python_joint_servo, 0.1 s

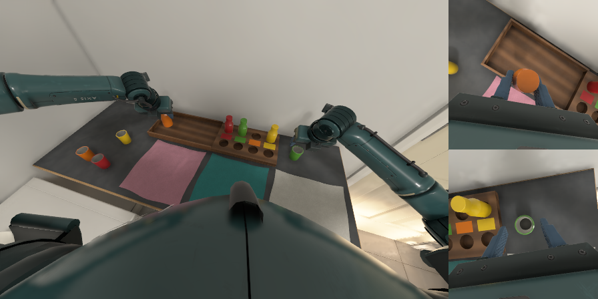R joints 38 46 -43 111 39 -90 51, 501 -250 94, 42 -6 -90, -12 -99 1, 64. L joints 99 55 -113 102 -117 58 -114, 561 295 139, 50 7 -86, 14 -99 0, 38. Torso joints 502. Base. Head 6 52. Camera 104 8 528, 62 6 -78, 10 -99 0
right.servo_j([0.669, 0.795, -0.759, 1.944, 0.680, -1.572, 0.893])
right.gripper.move(0.064)
left.servo_j([1.723, 0.959, -1.975, 1.783, -2.049, 1.009, -1.985])
left.gripper.move(0.038)
torso.move(0.502)
base.move(0.000, 0.000, 0.000)
head.move(0.101, 0.901)

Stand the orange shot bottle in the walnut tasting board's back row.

right.servo_j([0.672, 0.800, -0.782, 1.934, 0.677, -1.550, 0.902])
left.servo_j([1.733, 0.901, -1.987, 1.841, -2.074, 1.026, -1.916])
left.gripper.move(0.035)
torso.move(0.504)
